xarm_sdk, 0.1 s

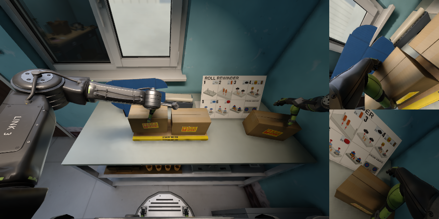R 508 -650 177, 4 -6 -100, 98 -19 5, 96, tips 15 -23 117, 21 116 118, 4 118 118, -12 118 115, -28 113 96. L 524 81 176, 4 27 -96, -100 1 -4, 96, tips 15 16 120, 21 -108 123, 4 -102 126, -12 -103 122, -28 -101 104. Base. Head 0 46. Camera 104 -3 631, 70 0 -72, 0 -100 0
right.set_servo_cartesian([508.5, -649.7, 176.8, 177.1, 2.9, 78.8])
right.set_gripper_position(850)
right.move_thumb(15.1, -23.2, 116.9)
right.move_index(20.9, 116.5, 117.9)
right.move_middle(4.1, 117.8, 118.5)
right.move_ring(-12.4, 117.9, 115.1)
right.move_little(-27.6, 113.1, 95.9)
left.set_servo_cartesian([524.0, 80.6, 176.5, -177.7, 15.7, -89.7])
left.set_gripper_position(850)
left.move_thumb(15.0, 15.7, 120.1)
left.move_index(21.0, -107.8, 122.8)
left.move_middle(3.9, -102.2, 126.0)
left.move_ring(-12.2, -102.5, 122.4)
left.move_little(-28.4, -100.5, 104.3)
base.move(0.0, 0.0, 0.0)
head.move(-0.1, 45.8)

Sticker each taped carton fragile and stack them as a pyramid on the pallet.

right.set_servo_cartesian([508.8, -649.8, 176.6, 177.1, 2.8, 78.8])
right.move_thumb(15.8, -23.3, 116.6)
right.move_index(20.8, 116.4, 118.0)
right.move_middle(4.2, 118.1, 118.5)
right.move_ring(-12.4, 118.1, 115.1)
right.move_little(-28.0, 114.2, 94.2)
left.set_servo_cartesian([522.1, 71.5, 155.4, -177.9, 15.5, -89.8])
left.set_gripper_position(800)
left.move_thumb(13.6, 9.4, 121.8)
left.move_index(21.1, -100.9, 125.0)
left.move_middle(4.0, -97.2, 126.5)
left.move_ring(-12.5, -100.2, 122.5)
base.move(0.0, -0.1, 0.0)
